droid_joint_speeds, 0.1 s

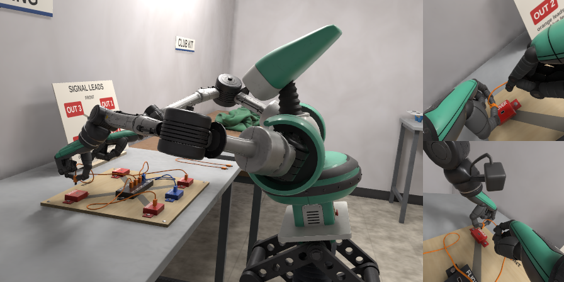R joints 128 18 -115 92 -103 23 -113, 588 133 83, 4 42 -91, 84 48 26, 0, tips 26 81 91, 21 103 125, 6 44 75, -10 41 66, -21 39 60. L joints 127 55 -112 97 80 -54 45, 636 224 59, 1 -7 -100, -100 6 -2, 0, tips 18 -36 107, 19 -55 109, 7 -45 63, -10 -43 56, -22 -42 51. Torso joints 157. Base. Camera 1 1245 419, 24 -95 -19, -96 -26 8

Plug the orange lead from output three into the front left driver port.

[0.00, 0.00, 0.00, 0.00, 0.00, 0.00, 0.00, 1.00, 0.000, 0.000, 0.000, 0.000, 0.000, 0.000, 0.000, 0.000, 0.000, 0.000, 0.000, 0.000, 0.000, 0.000, 0.000, 0.00, 0.01, 0.00, 0.01, -0.01, 0.00, 0.00, 1.00, 0.000, 0.000, 0.000, 0.000, 0.000, 0.000, 0.000, 0.000, 0.000, 0.000, 0.000, 0.000, 0.000, 0.000, 0.000, 0.000, 0.000, 0.000, 0.00]
